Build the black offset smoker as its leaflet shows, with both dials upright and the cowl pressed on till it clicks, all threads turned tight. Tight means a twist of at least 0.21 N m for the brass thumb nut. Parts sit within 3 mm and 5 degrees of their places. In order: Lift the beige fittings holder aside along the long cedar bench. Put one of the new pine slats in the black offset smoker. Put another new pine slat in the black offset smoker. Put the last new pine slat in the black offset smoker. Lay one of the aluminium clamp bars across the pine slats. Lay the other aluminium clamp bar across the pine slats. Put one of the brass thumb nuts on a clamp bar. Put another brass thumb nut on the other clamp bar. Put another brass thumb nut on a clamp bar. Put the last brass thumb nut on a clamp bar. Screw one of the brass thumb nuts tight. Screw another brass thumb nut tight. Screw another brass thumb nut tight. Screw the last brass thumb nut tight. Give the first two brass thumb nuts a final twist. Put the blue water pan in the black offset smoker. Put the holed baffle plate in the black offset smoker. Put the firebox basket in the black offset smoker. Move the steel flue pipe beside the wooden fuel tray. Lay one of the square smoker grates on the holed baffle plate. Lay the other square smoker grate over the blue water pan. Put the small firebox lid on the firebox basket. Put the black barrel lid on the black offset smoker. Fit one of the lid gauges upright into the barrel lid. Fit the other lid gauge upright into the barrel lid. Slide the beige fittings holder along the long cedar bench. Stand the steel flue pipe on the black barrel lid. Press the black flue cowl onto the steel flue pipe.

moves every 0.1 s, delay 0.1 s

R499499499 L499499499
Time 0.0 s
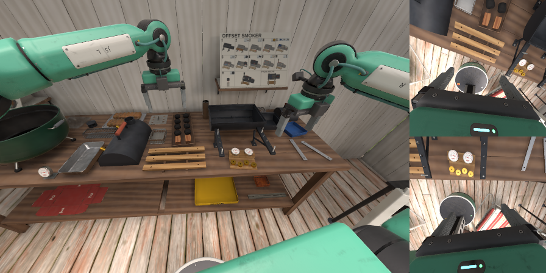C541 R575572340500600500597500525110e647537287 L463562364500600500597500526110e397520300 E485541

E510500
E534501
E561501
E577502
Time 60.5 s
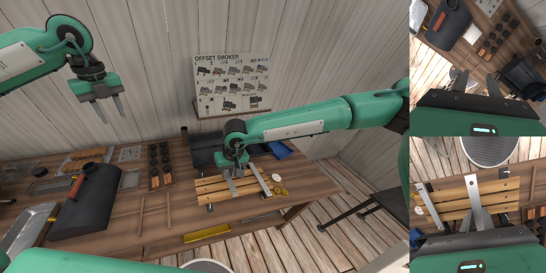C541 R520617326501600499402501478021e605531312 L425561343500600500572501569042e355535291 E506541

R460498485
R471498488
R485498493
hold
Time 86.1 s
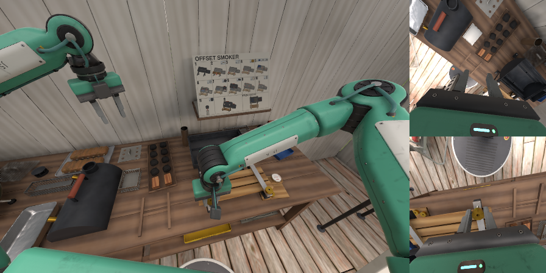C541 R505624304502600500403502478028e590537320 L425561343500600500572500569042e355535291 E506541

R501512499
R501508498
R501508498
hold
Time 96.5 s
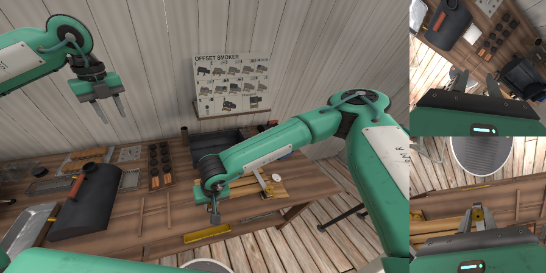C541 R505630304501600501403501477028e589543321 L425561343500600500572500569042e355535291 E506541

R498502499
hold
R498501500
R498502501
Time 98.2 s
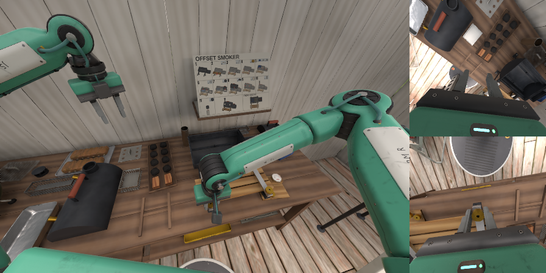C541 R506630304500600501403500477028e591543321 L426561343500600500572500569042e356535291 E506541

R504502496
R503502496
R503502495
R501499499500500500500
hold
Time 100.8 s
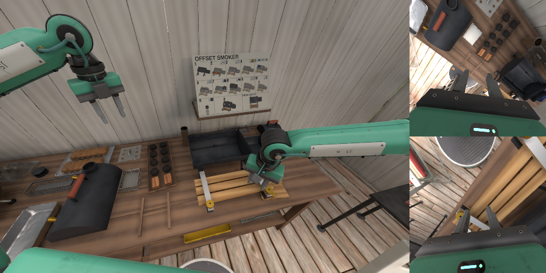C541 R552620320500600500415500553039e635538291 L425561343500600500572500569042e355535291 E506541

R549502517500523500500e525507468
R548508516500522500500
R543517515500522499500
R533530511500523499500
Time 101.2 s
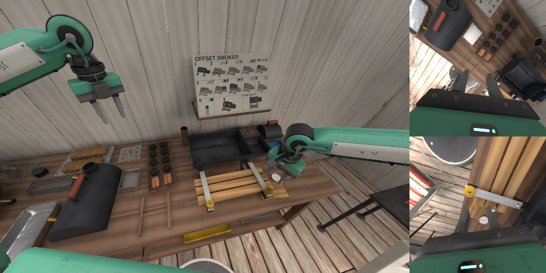C541 R573622327500600500438500578039e646542277 L425561343500600500572500569042e355535291 E506541

R522541507500523500500
R510546503500522500500e497517508
R502545500500520500500e494515513
R499536499500516500500
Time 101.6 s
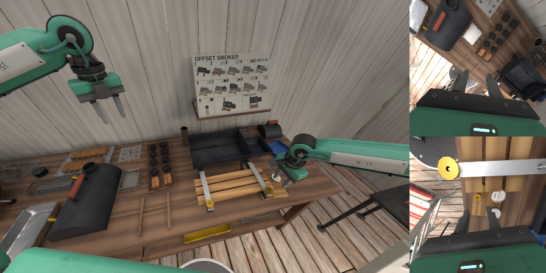C541 R583638331500600499468501595039e648549275 L425561343500600500572500569042e354535291 E506541

R500526498500512500500
R500514498500506500500
hold
hold
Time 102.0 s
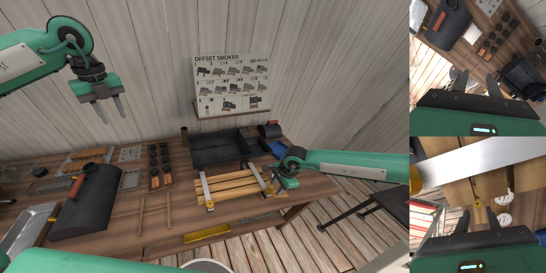C541 R583651330500600498485502599039e647555278 L425561343500600500572501569042e354535291 E506541

hold
hold
R499499500
hold
hold
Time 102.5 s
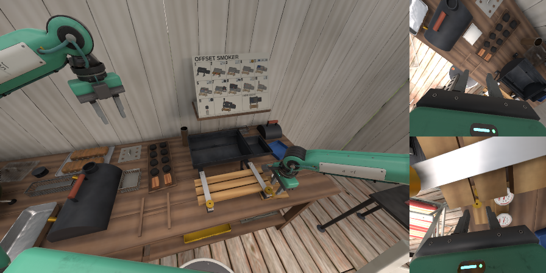C541 R583651331500600498485502599039e647555278 L425561343500600500572500569042e354535291 E506541

R500499499500501501500
R503499498500505508500
R506500497499510515500
R508501496499512519500
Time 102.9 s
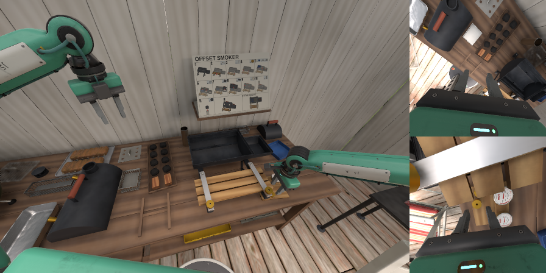C541 R584651330489599498492501600039e650556272 L425561343500600500572500569042e355535291 E506541

R508500497500512519500
R508499497502513519500
R506499498502512518500
R504499499501507511500
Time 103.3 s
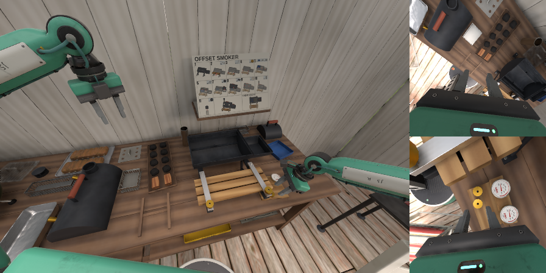C541 R587651329465593503509500600039e655560262 L425561343500600500572500569042e354535291 E506541

hold
hold
R499500499
hold
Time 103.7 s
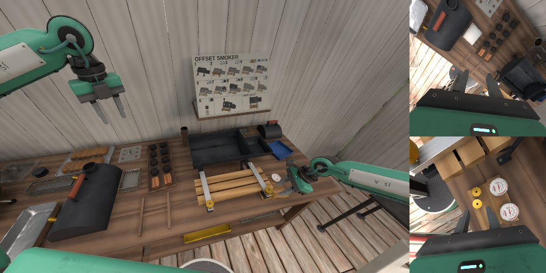C541 R587651330459591505512500599039e656561257 L425561343500600500572501569042e354535291 E506541

hold
R500499498
hold
hold
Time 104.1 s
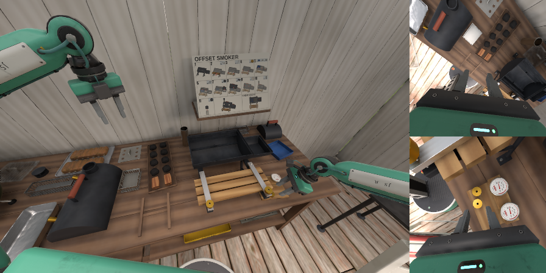C541 R587651329459591505512500599039e656561257 L425561343500600500572501569042e354535291 E506541

hold
R495509499
R490519500501500501500
R488524500e493507518
R489522500
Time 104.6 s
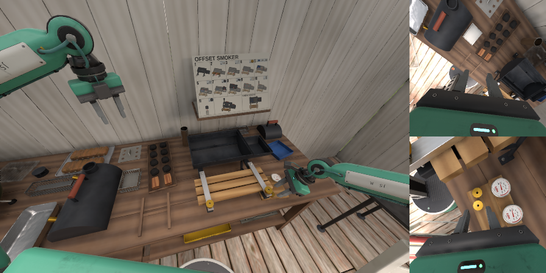C541 R585655329458591505512500599039e656563259 L425561343500600500572500569042e354535291 E506541

R491517500
R493512500
hold
R499501499
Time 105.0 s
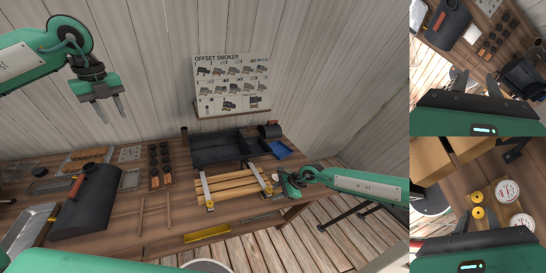C541 R581663330458591506512499599039e653565265 L425561343500600500572501569042e354535291 E506541

hold
R500499499500500500461
hold
hold
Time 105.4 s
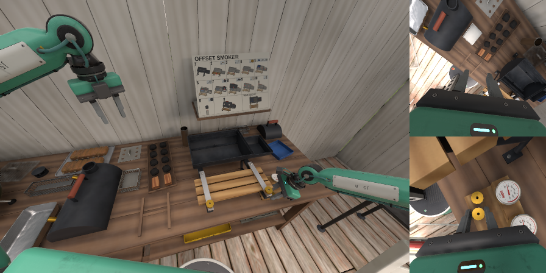C541 R581663330458591506512500599028e653565265 L425561343500600500572500569042e354535291 E506541

hold
R500499499
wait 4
R500499500
hold
hold
hold
R500485499500499500500
R500469499500498500500
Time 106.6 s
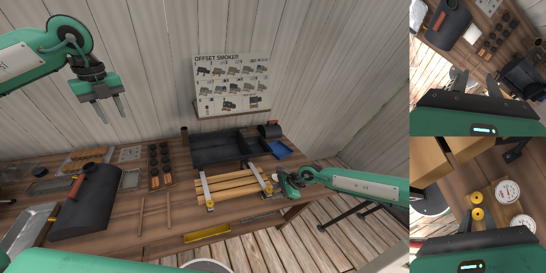C541 R581663330458591506512500599027e653565265 L425561343500600500572501569042e354535291 E506541

R500456499500494500500
R500450498500491500500
R500447498500489500500
R498447498500489500500e501483496
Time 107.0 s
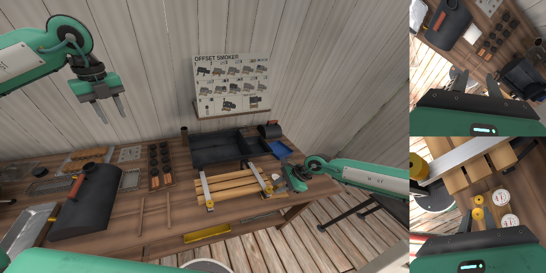C541 R581647330458591502504499600027e655560260 L425561343500600500572501569042e354535291 E506541

R493448499500489500500e499482502
R486451500500489500500e496484509
R472460501499489500500
R459471502499489500500
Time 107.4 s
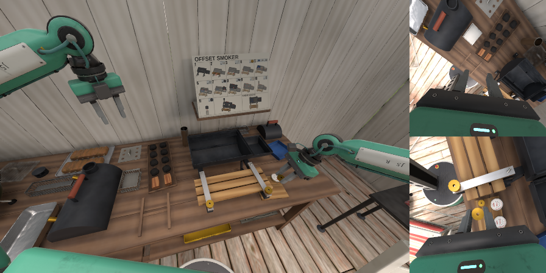C541 R578625330458591496488499599027e655553260 L425561343500600500572501569042e354535291 E506541

R451484503500489500500
R448494503500489501500
R448498503500489501500e474494544
R448499503500489501500
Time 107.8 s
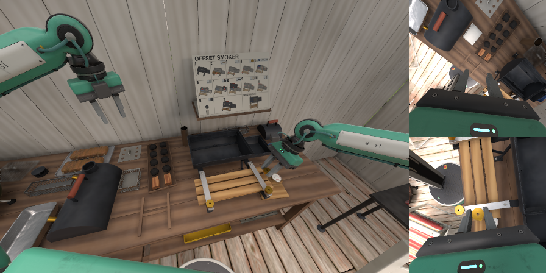C541 R559617331460591488472500596027e648549276 L425561343500600500572501569042e355535291 E506541

R448499503501489500500
R448500502501489500500
R448499503500489501500
R448499503500490501500
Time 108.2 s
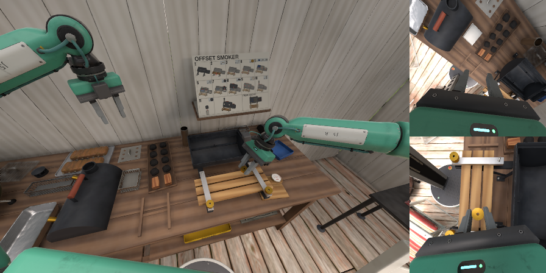C541 R537617333463591482456500590027e634548294 L425561343500600500572501569042e355535291 E506541

R449499503500490500500e455499536
R449499503501489500500
R450499503501489501500
R453499502500490501500
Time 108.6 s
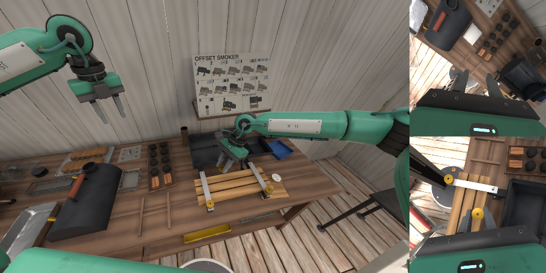C541 R514617335466591476442500581027e615548310 L425561343500600500572501569042e355535291 E506541

R462499502500492501500
R473499501501495500500
R487499500501497500500
hold
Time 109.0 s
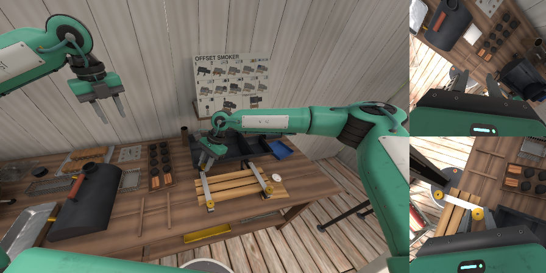C541 R498617336469591472432500574027e599549318 L425561343500600500572500569042e355535291 E506541

R501499499
hold
hold
hold
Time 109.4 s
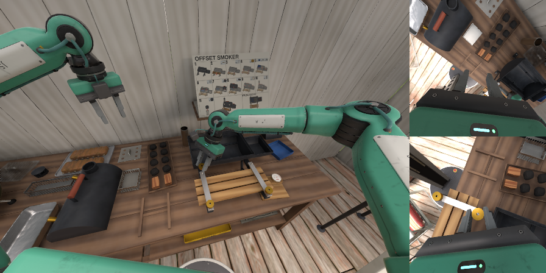C541 R496617337469591472432499573027e598549319 L425561343500600500572500569042e355535291 E506541

hold
R502499498
hold
hold
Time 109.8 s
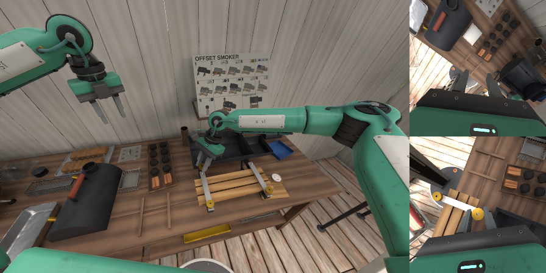C541 R497617337469591472432499573027e598549319 L425561343500600500572500569042e355535291 E506541

hold
R501510501500501500500
R502521502499501500500
R502522501
R502515500
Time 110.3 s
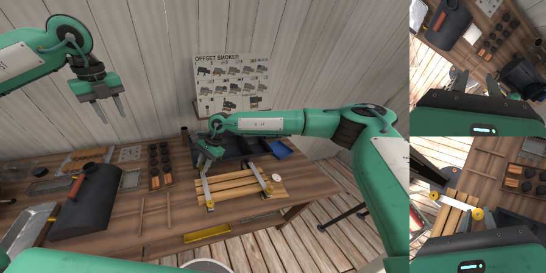C541 R497622337469591471432500573027e598552319 L425561343500600500572500569042e355535291 E506541

R501511499
R501509499
hold
R501502500
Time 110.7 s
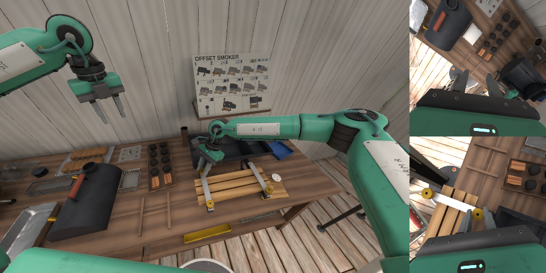C541 R497627338469590471432500573026e597555320 L425561343500600500572500569042e355535291 E506541

hold
hold
R501499499
hold
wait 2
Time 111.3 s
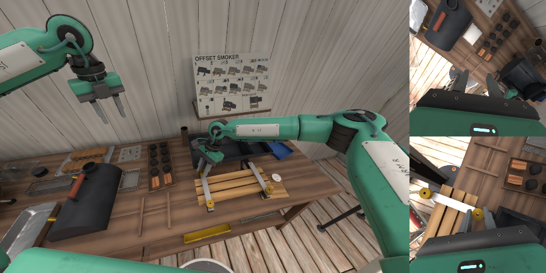C541 R497628337469591471432500573026e597556320 L425561343500600500572500569042e355535291 E506541

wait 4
R501499499500500500510
hold
hold
hold
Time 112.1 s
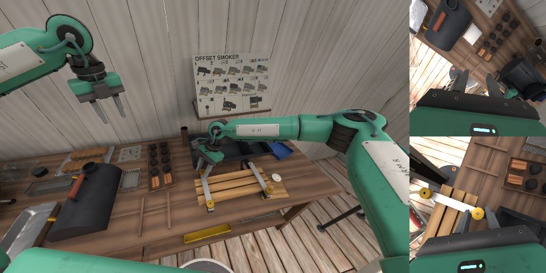C541 R497628337469591471432500573036e597555319 L425561343500600500572500569042e355535291 E506541

R502496498
R506486494
R513477489501498499500
R526477479504488497500
R538482470507478495500
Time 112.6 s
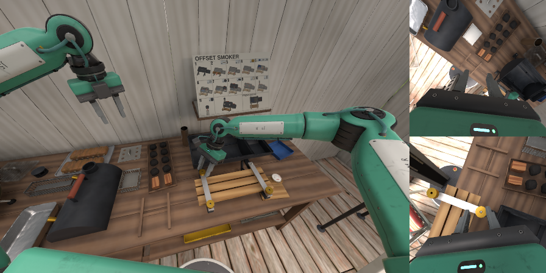C541 R500623335470591471431501573036e600552318 L425561343500600500572500569042e355535291 E506541

R543487467509473494500
R543490468510471495500
R544494470511471495500
R546498471511470496500
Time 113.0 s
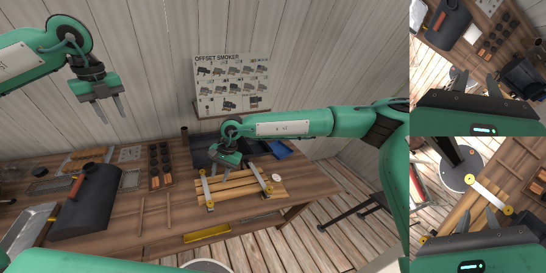C541 R516617323487596475410499543036e610544312 L425561343500600500572500569042e355535291 E506541

R548501473511470497500
R548504476511471499500e535495472
R548507480512471500500e541499466
R548509483512470501500e543506460
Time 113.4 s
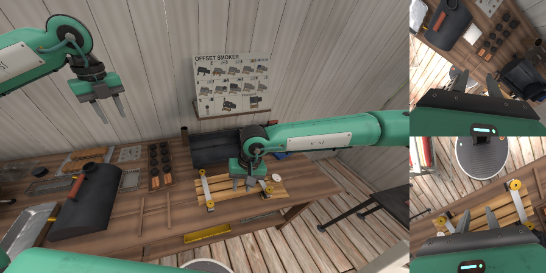C541 R536617312499599489400499501036e624540302 L425561343500600500572500569042e355535291 E506541

R548511487511471503500e548511450
R548512492511471504500e548515441
R547515499511471505500e545519434
R545518506510471506500e538522432
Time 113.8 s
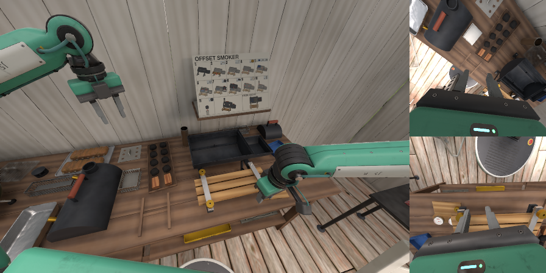C541 R556623306497600505409499458036e644545280 L425561343500600500572500569042e355535291 E506541

R539522515509471507500e527520442
R531526524509471507500
R522530530508470508500
R514532534507470509500
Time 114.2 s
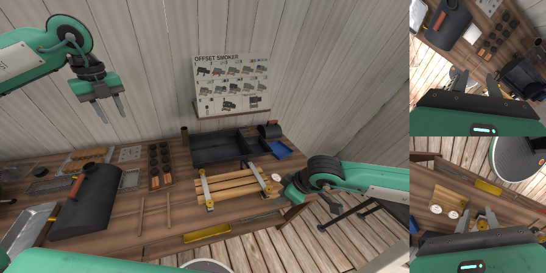C541 R572632312482597514435499424036e656553256 L425561343500600500572500569042e354535292 E506541

R509532535506471510500
R507530534505473510500
R505524528503478508500
R503517520502484506500
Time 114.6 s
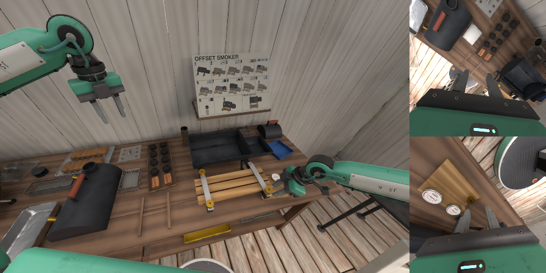C541 R578646327463592509472499404036e656558259 L425561343500600500572501569042e355535291 E506541

R501509509502491503500e495505512
Re498499505
R500498499501500500500
hold
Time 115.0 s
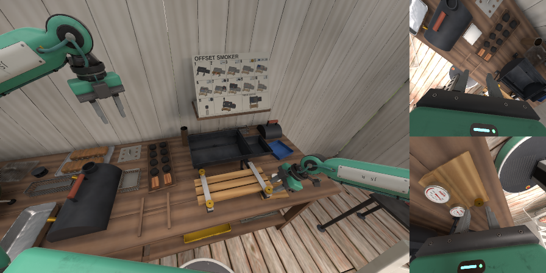C541 R578651332456590505488499401036e654561264 L425561343500600500572501569042e354535291 E506541

R499502499
R496510498500501499500
R493519496500502498500
R490523497500502498500
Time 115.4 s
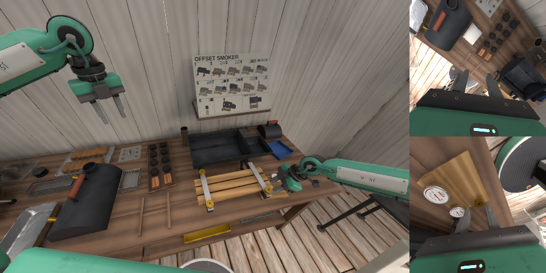C541 R578653332457590506487500401036e653561265 L425561343500600500572501569042e354535291 E506541

R489522498
R492517499500501499500
R495511499
R498504500
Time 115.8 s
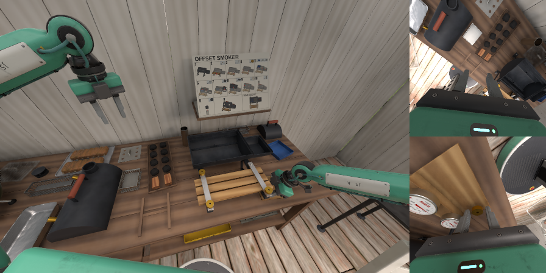C541 R574662332459591506485500401036e651565270 L425561343500600500572501569042e354535291 E506541

hold
hold
R500500499500500500464
hold
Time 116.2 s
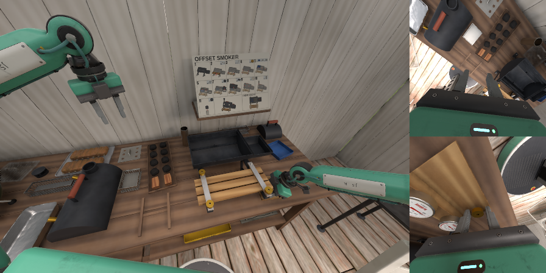C541 R574664332459591506484500401036e650565271 L425561343500600500572500569042e354535291 E506541

R499499499
hold
hold
hold
R501485500
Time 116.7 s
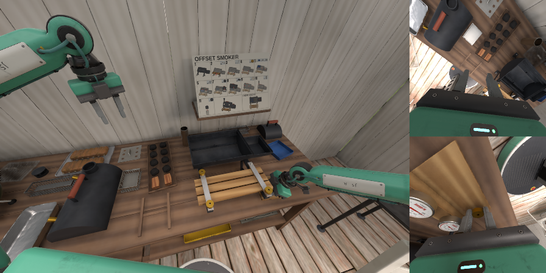C541 R573664332459591506484500401027e650565271 L425561343500600500572500569042e354535291 E506541

R503471501501499500500e505487492
R511461504501492500500e505485491
R517457507500484500500e504485493
R517453511499478500500
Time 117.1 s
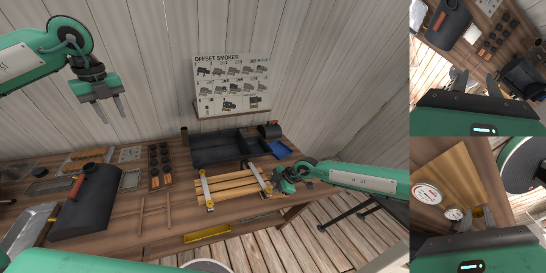C541 R575654333459591505489501401027e652561268 L425561343500600500572500569042e354535291 E506541

R511452513500475500500
R500456518500473500500
R488461523500473500500
R474468523500473499500e473487545
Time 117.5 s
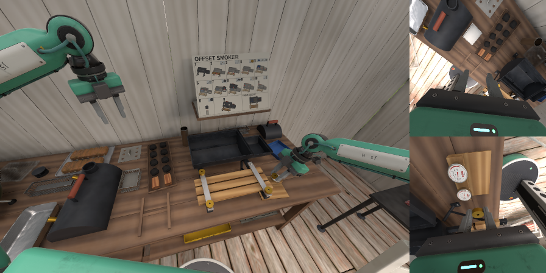C541 R580634339460591490524500403027e651556271 L425561343500600500572501569042e354535291 E506541

R464473519500474499500e469487546
R459477514500476500500e467492544
R460481511500479501500e468494538
R467485508501488500500
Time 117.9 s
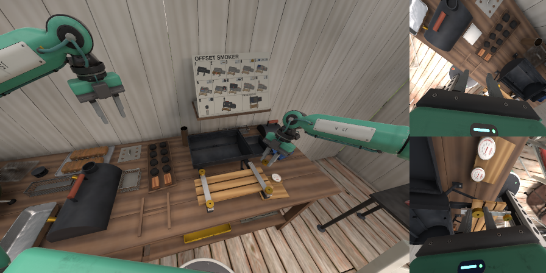C541 R567622347467591475559500419027e639551289 L425561343500600500572501569042e355535291 E506541

R475489505501496500500
R486493502
hold
hold
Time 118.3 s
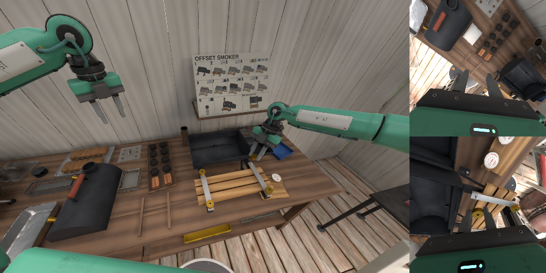C541 R556617350470591472568500427027e632548297 L425561343500600500572500569042e355535291 E506541

hold
R502510500499500499500
R503521500
R502522500499500499500
